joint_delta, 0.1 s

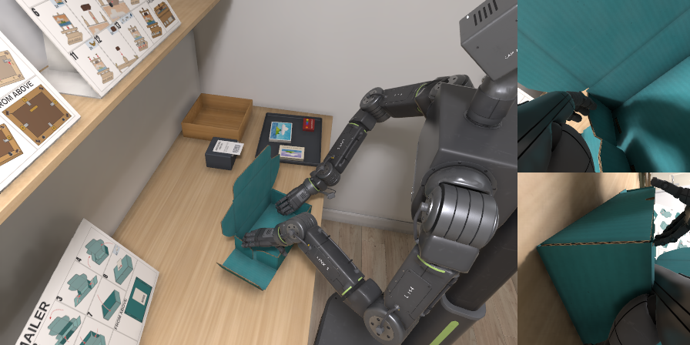R joints 47 43 -102 97 -21 -27 34, 460 -105 823, 62 -12 -77, 19 98 0, 43, tips 12 9 104, 18 65 105, 3 65 105, -10 66 102, -23 68 92. L joints 0 13 -26 109 -7 -68 30, 453 117 871, 3 0 -100, -100 1 -3, 81, tips 13 24 96, 18 -102 96, 3 -104 96, -10 -103 94, -24 -99 77. Torso joints 851. Base. Camera 252 688 1763, 27 -68 -69, -93 -38 1

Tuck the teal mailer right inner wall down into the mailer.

R467491526474450508515499t501502500i500500500m500500500r500500500l500500500 L503499500497502497499500t499499500i500501501m500503502r500500500l500499499 T499 B500500500
